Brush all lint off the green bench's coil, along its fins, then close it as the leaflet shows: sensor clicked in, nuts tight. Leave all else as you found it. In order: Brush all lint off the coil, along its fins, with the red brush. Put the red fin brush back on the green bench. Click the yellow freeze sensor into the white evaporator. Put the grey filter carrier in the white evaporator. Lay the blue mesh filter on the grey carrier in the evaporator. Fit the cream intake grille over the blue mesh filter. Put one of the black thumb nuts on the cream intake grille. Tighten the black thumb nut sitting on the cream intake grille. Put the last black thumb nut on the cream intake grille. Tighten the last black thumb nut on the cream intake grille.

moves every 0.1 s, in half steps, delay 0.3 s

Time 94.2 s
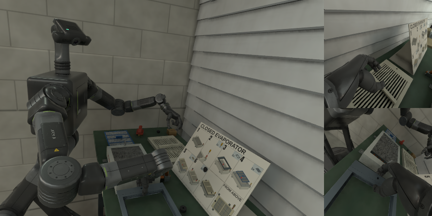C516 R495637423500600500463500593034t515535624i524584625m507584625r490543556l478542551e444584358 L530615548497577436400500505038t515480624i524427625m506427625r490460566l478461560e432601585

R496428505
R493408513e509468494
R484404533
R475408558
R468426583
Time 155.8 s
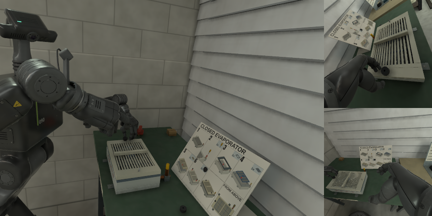C516 R467553381489577563598500518078t515500624i524593626m507594625r490541566l479539560e396560306 L461623520500600500421500562036t515479625i524428626m506428625r490460566l479461559e375598567

L502502450i500509499m501505499
L545500471i500502499m500507498
L566498518i500499500m500502499
L552498555
L513498571e471480513
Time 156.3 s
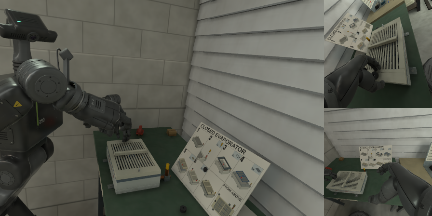C516 R466552381489577563598499518078t515500624i524593626m507594625r490541566l479539560e396560306 L457623509501600500421500562036t515479624i524429625m507427626r490460566l479461559e380601565

L475500556t494493499
L456500510t498498500
L455500470t500499500
L456500448
L465500445i501509499
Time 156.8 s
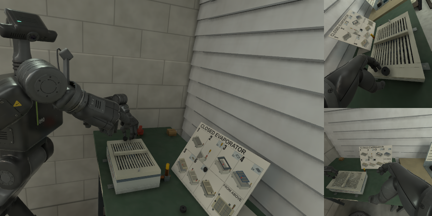C516 R467553381489577563598499518078t515500624i524593626m507594625r490541566l479539560e396560306 L461623520500600500421500562036t515479624i524428625m506428625r490460566l479461559e375597567

L502502450i500509499m501505500
L544500470i500502500m500507499
L567498516m500502500
L553498556i500498500
L512498573m500499500e471480516
